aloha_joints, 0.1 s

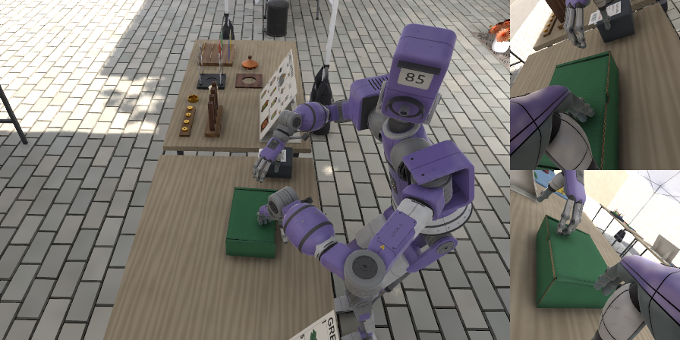R joints 18 54 1 126 69 -56 -17, 423 -219 96, 16 16 -97, 71 66 22, 89, tips 15 -5 124, 21 99 125, 4 99 125, -13 99 122. L joints 93 41 -76 109 79 -68 -7, 446 58 102, -10 16 -98, -30 94 19, 96, tips 15 13 123, 21 -106 124, 4 -106 125, -13 -107 122. Torso joints 429. Base. Camera 647 856 1108, -12 -73 -67, -99 14 1
[1.627, 0.718, -1.323, 1.895, 1.384, -1.194, -0.127, 1.00, 0.015, 0.013, 0.123, 0.021, -0.106, 0.124, 0.004, -0.106, 0.125, -0.013, -0.107, 0.122, 0.319, 0.941, 0.023, 2.202, 1.210, -0.981, -0.288, 0.93, 0.015, -0.005, 0.124, 0.021, 0.099, 0.125, 0.004, 0.099, 0.125, -0.013, 0.099, 0.122, 0.429, 0.000, 0.000, 0.000]

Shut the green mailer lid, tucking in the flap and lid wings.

[1.628, 0.703, -1.333, 1.878, 1.385, -1.208, -0.128, 1.00, 0.015, 0.013, 0.123, 0.021, -0.105, 0.124, 0.004, -0.115, 0.124, -0.013, -0.107, 0.122, 0.323, 0.941, 0.021, 2.200, 1.211, -0.981, -0.289, 0.93, 0.015, -0.005, 0.124, 0.021, 0.099, 0.125, 0.004, 0.099, 0.125, -0.012, 0.099, 0.122, 0.428, 0.000, 0.000, 0.000]
